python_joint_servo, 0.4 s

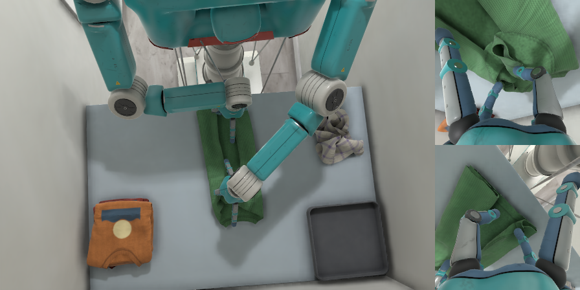R joints 37 9 -73 101 37 -103 -2, 245 -12 831, 0 -8 -100, 0 100 -8, 39, tips 0 -26 123, 95 0 110, 0 26 123, -96 0 109. L joints 54 -3 -47 49 40 -76 -41, 499 -37 845, 9 -15 -98, 0 99 -15, 30, tips 0 22 123, 94 0 111, 0 -22 123, -96 0 108. Torso joints 553. Base. Camera 493 -74 1932, -13 1 -99, 10 99 0
right.servo_j([0.640, 0.153, -1.281, 1.771, 0.647, -1.805, -0.026])
right.gripper.move(0.039)
right.move_thumb(0.000, -0.026, 0.123)
right.move_index(0.095, 0.000, 0.110)
right.move_middle(0.000, 0.026, 0.123)
right.move_ring(-0.096, 0.000, 0.109)
left.servo_j([0.950, -0.056, -0.820, 0.847, 0.707, -1.330, -0.709])
left.gripper.move(0.030)
left.move_thumb(0.000, 0.022, 0.123)
left.move_index(0.094, 0.000, 0.111)
left.move_middle(0.000, -0.022, 0.123)
left.move_ring(-0.096, 0.000, 0.108)
torso.move(0.553)
base.move(0.000, 0.000, 0.000)

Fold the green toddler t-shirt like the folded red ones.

right.servo_j([0.634, 0.212, -1.251, 1.877, 0.665, -1.817, -0.028])
right.move_thumb(0.000, -0.026, 0.124)
right.move_index(0.097, 0.000, 0.108)
left.servo_j([0.967, -0.048, -0.810, 0.890, 0.711, -1.389, -0.677])
left.move_thumb(0.000, 0.021, 0.123)
left.move_index(0.097, 0.000, 0.107)
left.move_middle(0.000, -0.022, 0.124)
left.move_ring(-0.096, 0.000, 0.109)
